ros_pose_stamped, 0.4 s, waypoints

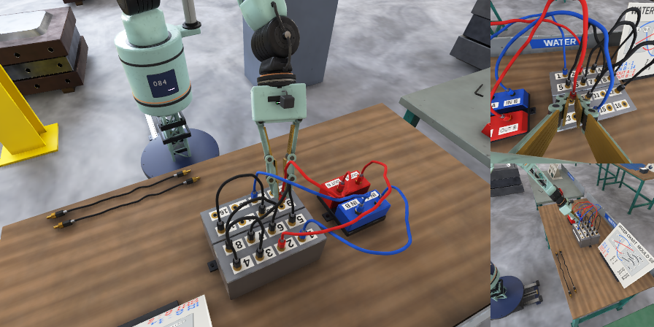R 988 128 162, 57 -21 -79, -35 -94 0, 14. Base. Camera 1355 -116 721, -63 26 -73, 41 91 -3
pose: {position: {x: 0.9877, y: 0.1278, z: 0.1624}, orientation: {x: 0.931, y: -0.170, z: 0.317, w: 0.056}}
gripper: {position: 0.0142}
base: {forward: 0.0000, left: 0.0000, turn_left: 0.000}

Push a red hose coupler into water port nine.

pose: {position: {x: 0.9883, y: 0.1277, z: 0.1498}, orientation: {x: 0.933, y: -0.167, z: 0.315, w: 0.051}}
gripper: {position: 0.0000}
base: {forward: -0.0001, left: 0.0000, turn_left: 0.000}
